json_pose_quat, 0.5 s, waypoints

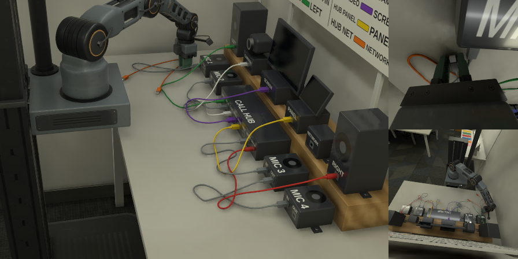R 482 446 18, 0 -1 -100, 24 -97 1, 21. Base. Camera -4 -1450 889, 23 82 -51, 97 -25 4
{"arm": {"position": [0.482, 0.446, 0.018], "rotation": [0.007, 0.992, 0.123, 0.000], "gripper": 0.021}, "base": [0.000, 0.000, 0.000]}

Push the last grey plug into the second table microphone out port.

{"arm": {"position": [0.457, 0.440, 0.017]}}
